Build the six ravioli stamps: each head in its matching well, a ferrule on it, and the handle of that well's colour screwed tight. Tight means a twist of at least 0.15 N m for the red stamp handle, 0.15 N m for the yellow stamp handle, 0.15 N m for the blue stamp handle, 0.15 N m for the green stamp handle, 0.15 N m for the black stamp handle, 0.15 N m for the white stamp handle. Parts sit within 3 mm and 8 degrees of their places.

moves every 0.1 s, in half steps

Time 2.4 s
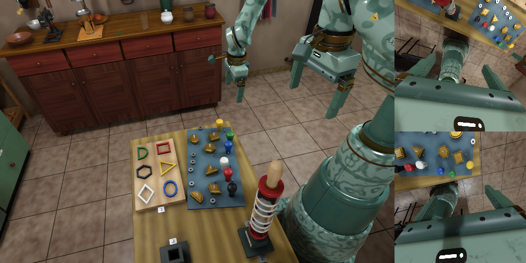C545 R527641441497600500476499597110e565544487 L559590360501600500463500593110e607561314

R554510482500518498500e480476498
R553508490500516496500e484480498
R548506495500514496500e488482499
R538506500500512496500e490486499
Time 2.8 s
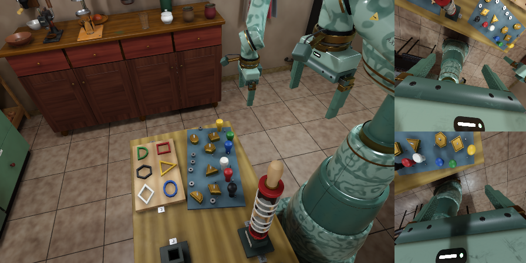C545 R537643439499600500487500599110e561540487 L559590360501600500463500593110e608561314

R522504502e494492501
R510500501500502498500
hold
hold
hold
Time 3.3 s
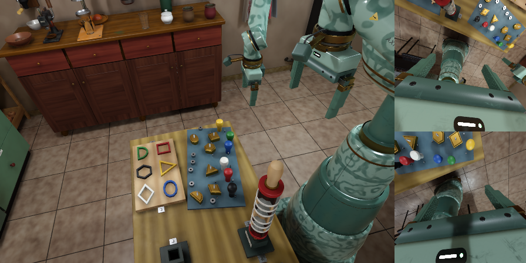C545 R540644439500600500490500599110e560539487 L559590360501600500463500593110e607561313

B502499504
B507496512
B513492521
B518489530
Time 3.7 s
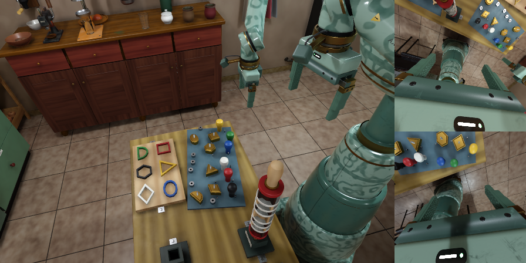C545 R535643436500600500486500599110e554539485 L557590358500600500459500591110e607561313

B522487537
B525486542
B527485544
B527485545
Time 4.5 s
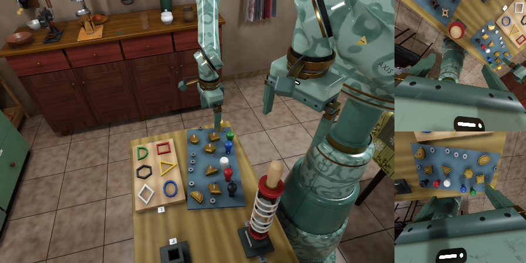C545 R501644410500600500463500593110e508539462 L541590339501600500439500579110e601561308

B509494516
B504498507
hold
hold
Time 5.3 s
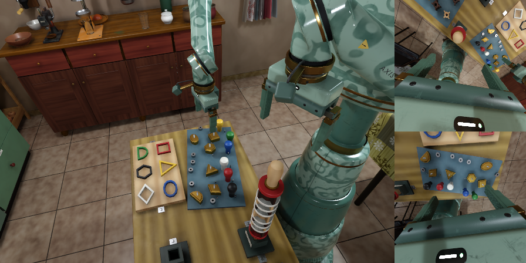C545 R498644406500600500460500592110e503539458 L540590337501600500436500577110e601561307

hold
hold
Le499496492
L500504500e496492482
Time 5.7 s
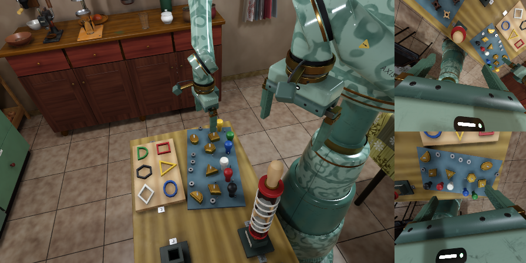C545 R498644406500600500460500592110e503539458 L540590337501600500436500577110e601561306

R500498500 L500508500e495488474
Re498504504 L502510500e495488472
Re499506506 L502512500e493492475
Re497508506 L500516500e493498477
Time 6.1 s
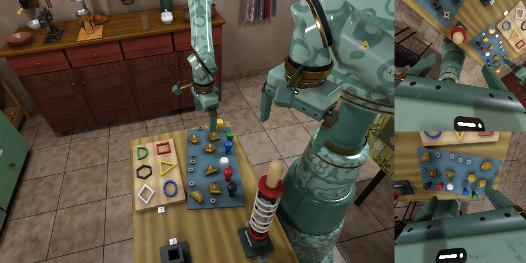C545 R498644406500600500460500592110e503540459 L540592337501600500436500577110e600559301

Re497508508 L500518500e494500479
Re499510510 L502520500e494502481
R500498500e497510510 L502524500e494504481
Re497512510 L502526502e494508483
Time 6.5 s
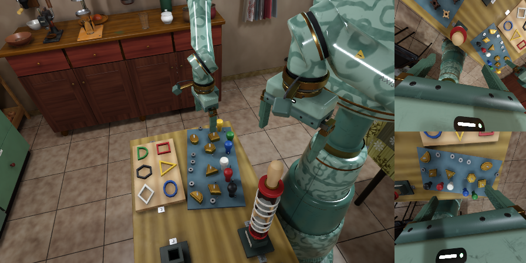C545 R498643406500600500460500592110e502542461 L540597337500600500436500577110e598560296

Re497514512 L500528500e494512485
R500498500e497514512 L500532500e495514487
Re497516512 L500534500e495516487
Re499518512 L500534500e495518487
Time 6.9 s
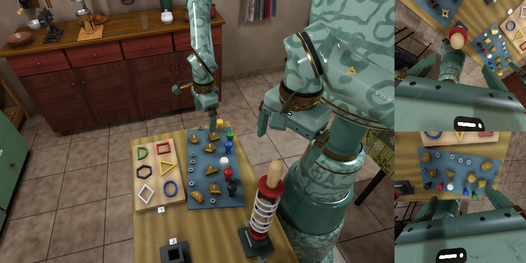C545 R498643406500600500460500592110e502545464 L540605337500600500436500577110e597563293

Re499520512 L502536500e495520488
Re499518512 L502538500e495522488
Re499520512 L502542500e495524488
Re499520512 L500542500e495526488
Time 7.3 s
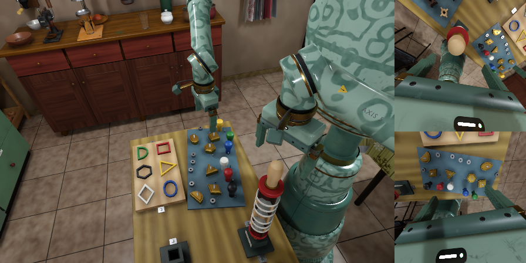C545 R498643406500600500460500592110e502549467 L540613337500600500436500577110e596568291

Re499522512 L500542500e495528490
Re501522512 L500544500e495528490
Re501522512 L502546502e495528492
R500498498e501522510 L502542502e495528492
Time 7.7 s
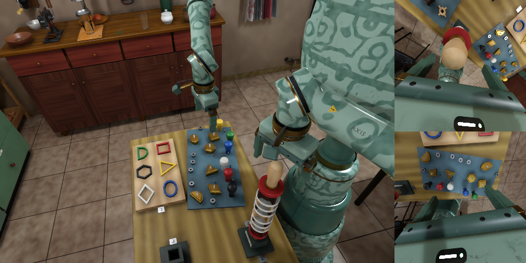C545 R498643406500600500460500592110e502554470 L540624337500600500436500577110e595574289

Re501522510 L502538500e493526493
Re501522510 L500538500e493528493
Re501524510 L504554500504500496500e497538494
Re500504502 L498500498500500500500e498502498
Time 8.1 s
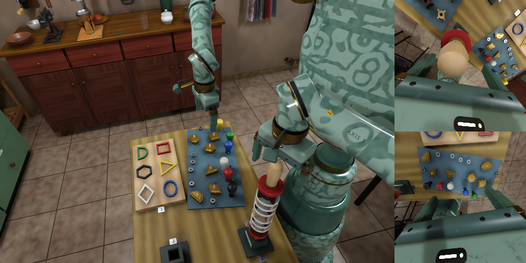C545 R499643407500600500460500592110e502559472 L539626337496600497436500577110e592576286

Re500492496 L498500498502500498500e504500504
L498500498e506500503
hold
hold
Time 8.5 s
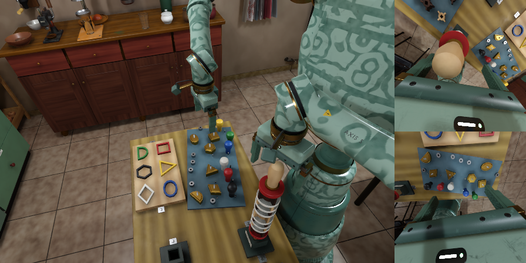C545 R498643406500600500460500592110e502558472 L539626336497600496436501577110e592576287

hold
hold
L500490498
L502478500
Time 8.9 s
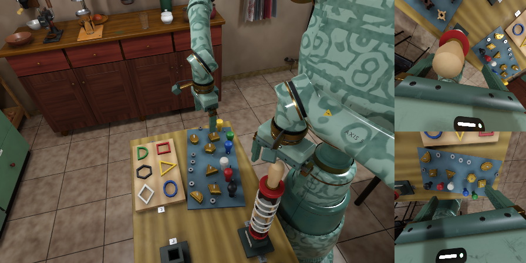C545 R498643406500600500460500592110e502558472 L539625336497600497436501577110e592575287

L509466509
L522462516
L544470517
L564484513e518488476
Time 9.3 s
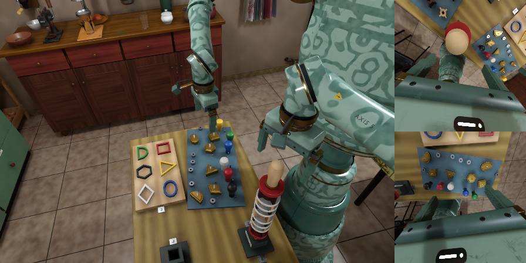C545 R498643406500600500460500592110e502558472 L544618339497600497436500577110e591569284

L580492495e538498464
L587498470e557498452
L587500448e576498444
L582500435e593500444
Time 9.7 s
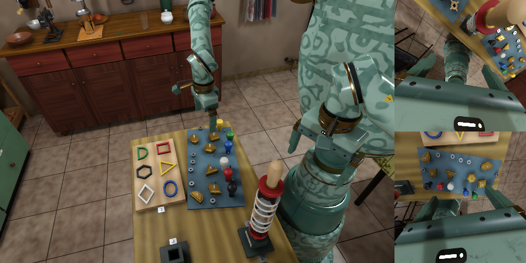C545 R498643406500600500460500592110e502558472 L562617333496600497436500577110e604569274

L573500428e599498449
L567502426e604498457
L555502436
L545502449
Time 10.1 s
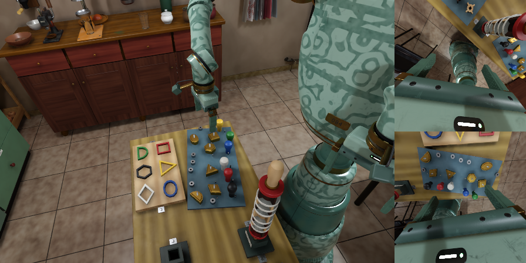C545 R498643406500600500460500592110e502558472 L576618318497600498436500577110e625568264

L530500465
L518500478
L509500489
hold
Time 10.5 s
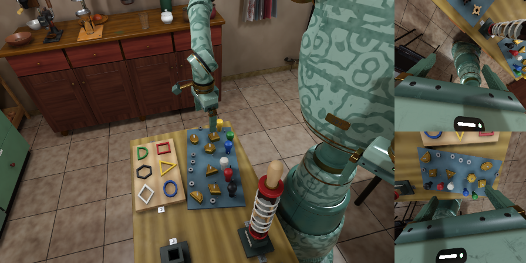C545 R498643406500600500460500592110e502558472 L581618312497600497436500577110e634567262

L500500500
hold
hold
R500498500 L500502500
Re500506504 L500508500e497494494
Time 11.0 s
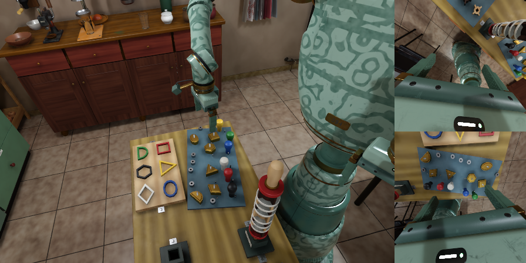C545 R498643406500600500460500592110e502558472 L581618312497600497436500577110e634567263

Re503510506 L500514500e495490492
Re503512506 L500518500e495496492
R500496500e501512506 L500522500e495504492
Re501518508 L502528502e493512493
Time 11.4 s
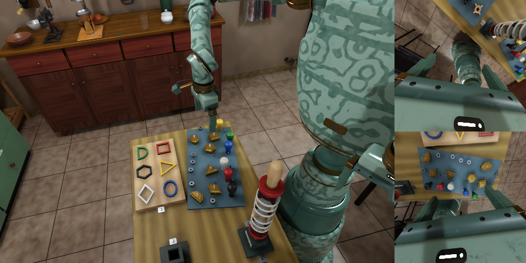C545 R498643406500600500460500592110e503560473 L581623312497600497436500577110e632567261

Re501520510 L502530500e493514493
Re501522508 L500534500502500500500e493518493
Re503524508 L500538500e493524493
Re503526508 L500540500e491526495
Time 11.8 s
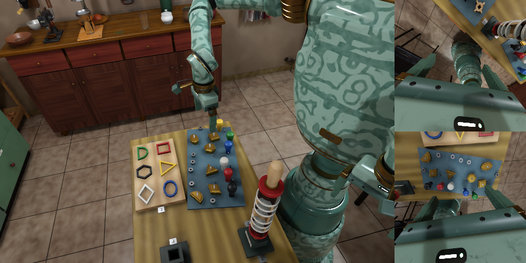C545 R498643406500600500460500592110e503565475 L581631312497600498436500577110e631571259

Re503526508 L500540500e491528495
Re503528508 L502540502e491530495
Re503530506 L502540502e491530495
Re501528506 L500540500e491528495
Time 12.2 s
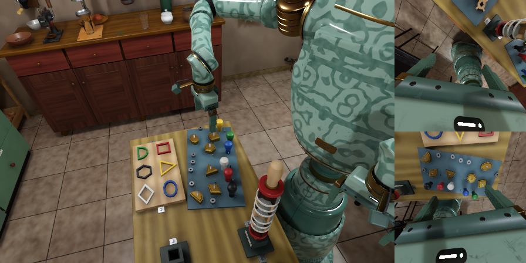C545 R498643406500600500460500592110e504571477 L581641312497600498436500577110e629578258

Re500526504 L500538500e489528495
Re500528504 L500536500e489528493
Re500528504 L500534500e489524493
R502500498e500526502 L502530500e491520495
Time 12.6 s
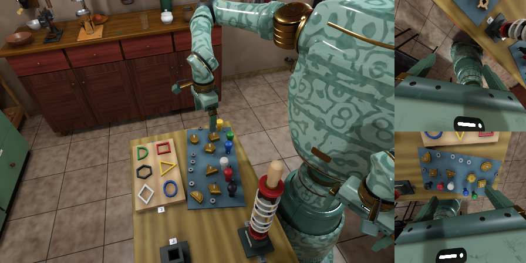C545 R498643406500600500460500592110e504577478 L581649312497600498436500577110e627584257

Re500520502 L500524500e492516497
R500502500e500516502 L500520500e492512497
R500502500e500512502 L502516502e494506497
Re500508502 L502510502e496500498
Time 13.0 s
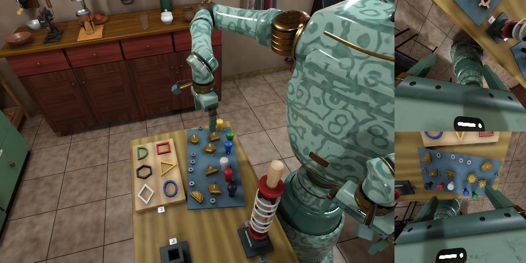C545 R498643406500600500460500592110e504581478 L581653312497600498436500577110e625586256

Le496496500
L500502500
hold
hold
hold
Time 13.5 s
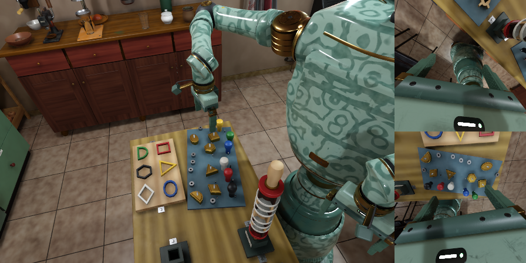C545 R498643406500600500460500592110e504582478 L581653312497600498436500577110e625586256

R503514508500500500460
R504532516500500500460
R505556526500500500460
R506576536500500500460
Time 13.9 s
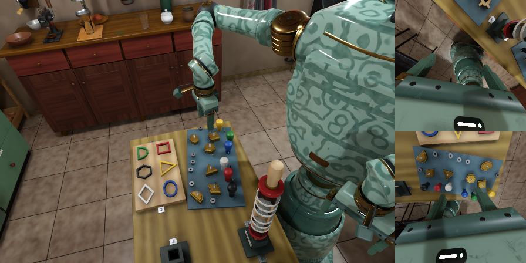C545 R499650409500600500460500592069e506582480 L581653312497600498436500577110e625586256

R509594545500500500460
R511602549500498502483
R511598543
R508590535
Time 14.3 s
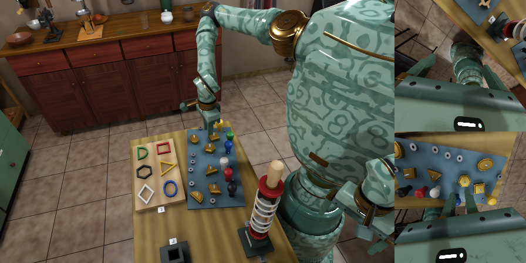C545 R501672419500600500459500591022e508583482 L581653312497600498436500577110e625586256

R505582524
R504574516
R503556508
R500538502
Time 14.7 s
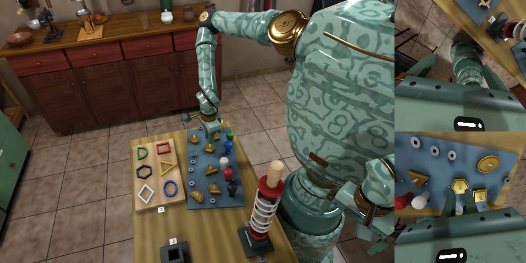C545 R502687422500600500459500591022e506589479 L581653312497600498436500577110e625586256

R500520500
hold
hold
hold
hold
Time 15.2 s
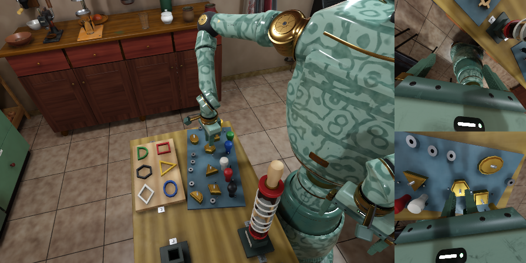C545 R501691422500600500459500591022e505590478 L581653312497600498436500577110e625586256

R502510500
R502520500
R500524502
R500522502
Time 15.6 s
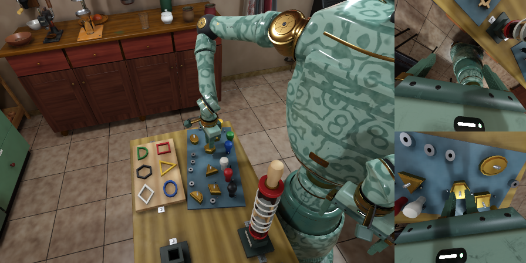C545 R502695423500600500459500591022e504592477 L581653312497600498436500577110e625586256

R500514500
hold
hold
R502498500500500500478
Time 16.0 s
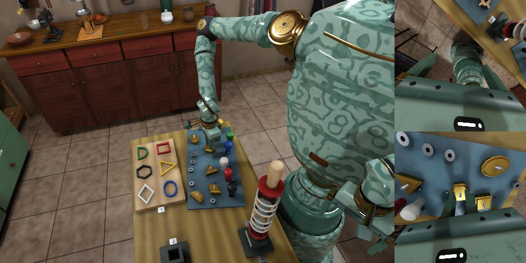C545 R501696422500600500459500591020e504593476 L581653312497600498436500577110e625586256

hold
hold
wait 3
R498484500
R494466499
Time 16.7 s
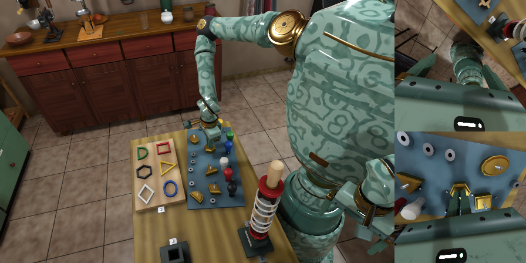C545 R502696422500600500459500591005e504592477 L581653312497600498436500577110e625586256

R475458489
R449460475
R420474464
R399490455500502500500
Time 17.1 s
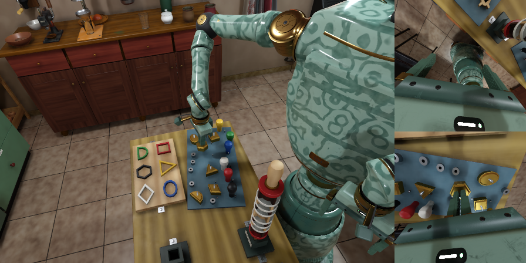C545 R491687418500600500459500591005e503591476 L581653312497600498436500577110e625586256

R390496451e464518448
R390496451
R390494449
R390496449498502500500
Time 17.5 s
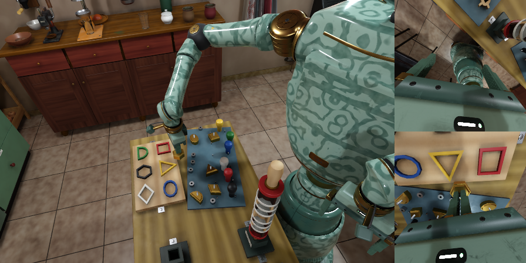C545 R466687407500600500460500592005e495595463 L581653312497600498436500577110e625586256

R390496451
R392496453
R403500456
R413504461
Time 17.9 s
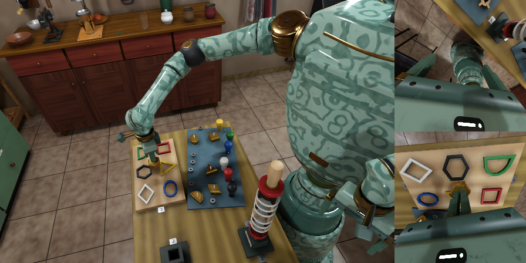C545 R442686397501600499461501592005e489601443 L580653312497600498436500577110e625586256

R443514476
R473522489
R490518499
R498510502
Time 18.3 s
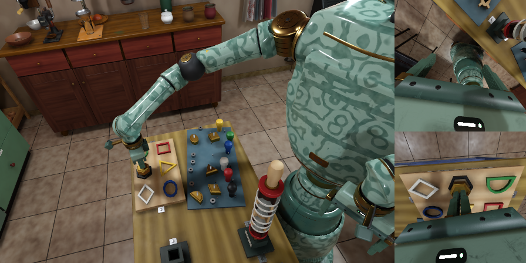C545 R434689393500600499461501592005e489606431 L581653312497600498436500577110e625586256

hold
hold
hold
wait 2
R500500500500502500500
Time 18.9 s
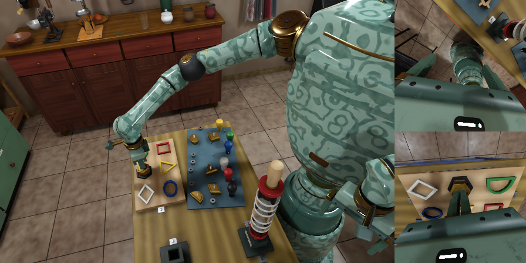C545 R434690393500600500461500592005e489606431 L581653312497600498436500577110e625586256

R500502500
R500506500
R500510500
R500512500
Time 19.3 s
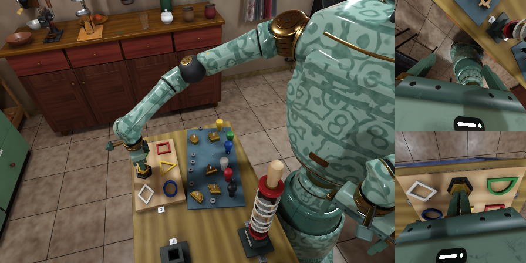C545 R434692393500600500461500592005e489607430 L581653312497600498436500577110e625586256

R500512500
R500508502
hold
hold
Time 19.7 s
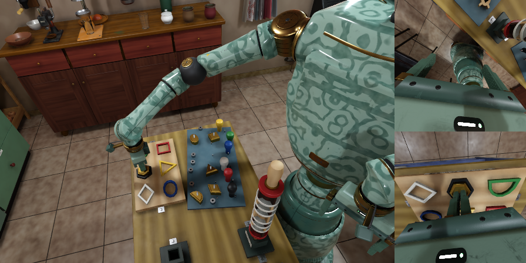C545 R434693393500600500461500592005e489608428 L581653312497600498436500577110e625586256

R502500500500500500518
hold
hold
hold
R500490502
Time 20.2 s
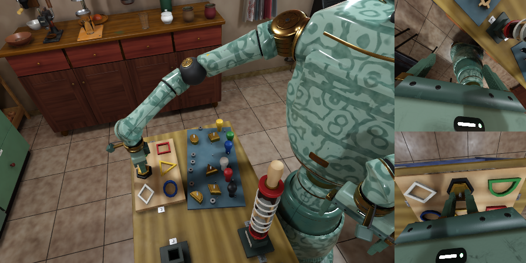C545 R434694393500600500461500592023e489608429 L581653312497600498436500577110e625586256

R500472502
R508454497
R523440491e491458543
R553450484
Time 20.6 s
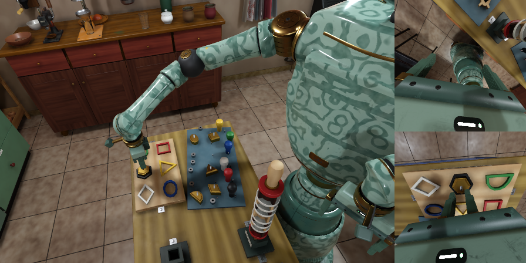C545 R436685392499600500461500592023e488602435 L580653312497600498436500577110e625586256

R590480474
R611502466
R621508463500498498500
R623508463
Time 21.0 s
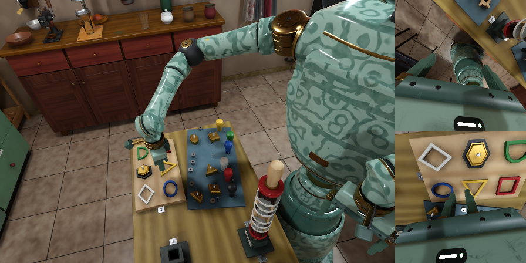C545 R458683385499600500461500592023e489599445 L581653312497600498436500577110e625586256

R623508463
R625510462500498498500
R623510463
R617510463e497514468
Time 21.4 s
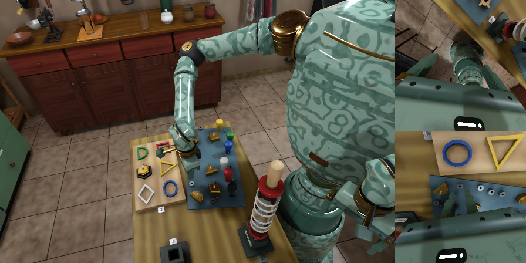C545 R485685377500600500460500592023e489601444 L581653312497600498436500577110e625586256

R609510466
R582516475500500500500
R549524487
R524522495
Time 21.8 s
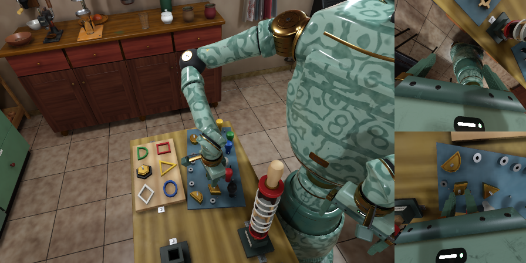C545 R502688372499600500460500592023e489606437 L581653312497600498436500577110e625586256

hold
hold
hold
R500500500
R500502500
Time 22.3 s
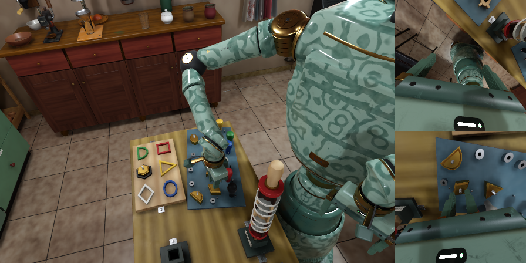C545 R504690371500600500460500592023e489606436 L581653312497600498436500577110e625586256

R500510500
R502520502
R502526502
R500524502
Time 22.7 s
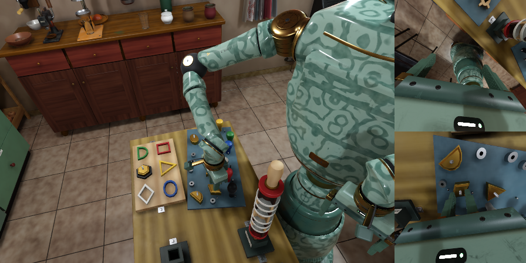C545 R504694371500600500460500592023e490609436 L581653312497600498436500577110e625586256

R500514500
R502504500
hold
R500500502500500500478
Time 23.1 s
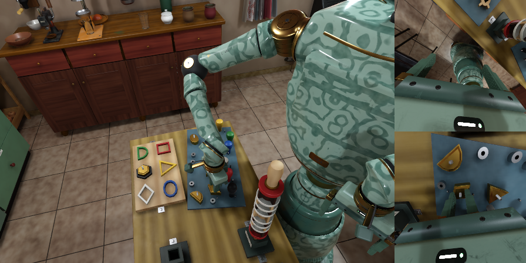C545 R504696371500600500460500592023e491610435 L581653312497600498436500577110e625586256

hold
R500498500
hold
hold
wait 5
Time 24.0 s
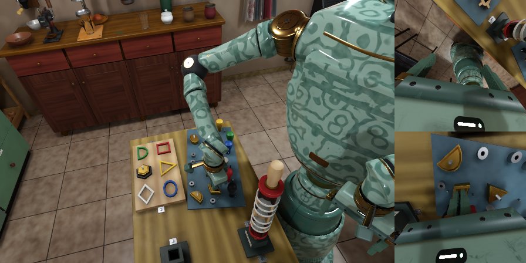C545 R504696372500600500460500592005e491610435 L581653312497600498436500577110e625586256

R500480500
R498460500
R490442499
R474432497
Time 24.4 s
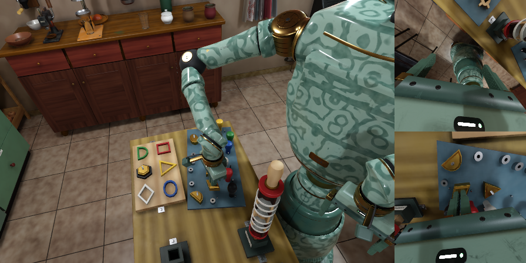C545 R502686371500600499460500592005e489606437 L581653312497600498436500577110e625586256

R441444496502506500500
R413466493502516500500
R393486493500530500500
R381498493498544500500
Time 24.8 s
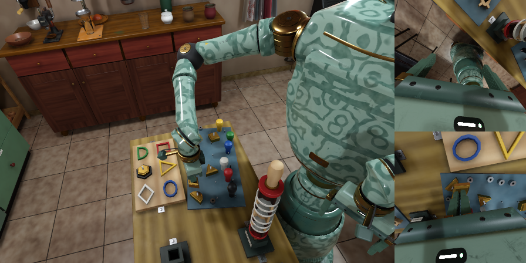C545 R485680370500600500471500596005e488600438 L581653312497600498436500577110e625586256

R376502491500552500500
R376502491500552502500
R376502491500550502500
R383506493500544502500
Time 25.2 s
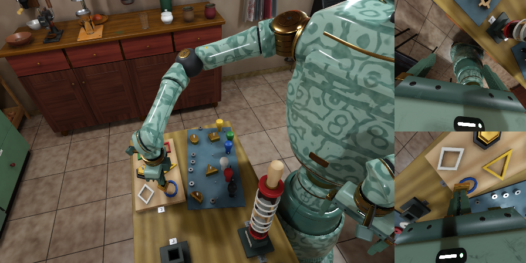C545 R458681368501600500510500600005e487601430 L581653312497600498436500577110e625586256

R399516493500530504500
R423528494500512504500
R453534497
R482534500
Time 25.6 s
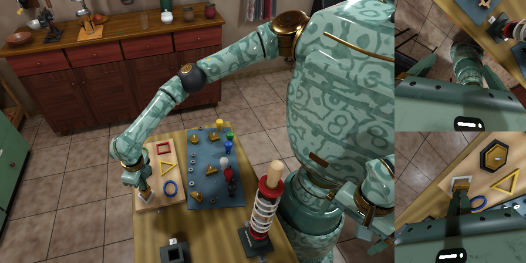C545 R440687367501600500523500597005e489605414 L580653312497600498436500577110e625586256

R496524500500500502500
R500512500
R500504500
hold
